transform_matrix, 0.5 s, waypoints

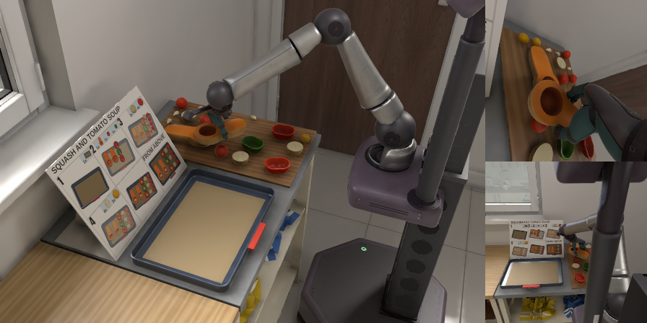R 576 67 96, -20 -18 -96, 67 -74 1, 53, tips 15 13 124, 24 83 125, 6 80 125, -10 41 57, -22 41 52. Base. Camera 33 1331 1080, 27 -73 -63, -93 -36 1
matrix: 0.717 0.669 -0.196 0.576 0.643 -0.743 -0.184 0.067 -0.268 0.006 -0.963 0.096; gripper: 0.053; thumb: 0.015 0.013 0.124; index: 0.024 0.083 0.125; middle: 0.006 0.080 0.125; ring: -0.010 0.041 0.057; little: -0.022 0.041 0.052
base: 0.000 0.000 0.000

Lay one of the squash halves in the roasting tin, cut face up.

matrix: 0.207 0.977 -0.056 0.580 0.943 -0.215 -0.254 0.192 -0.260 0.000 -0.966 0.096; gripper: 0.038; thumb: 0.016 0.029 0.122; index: 0.023 0.074 0.125; middle: 0.006 0.071 0.123; ring: -0.010 0.042 0.056; little: -0.021 0.041 0.051
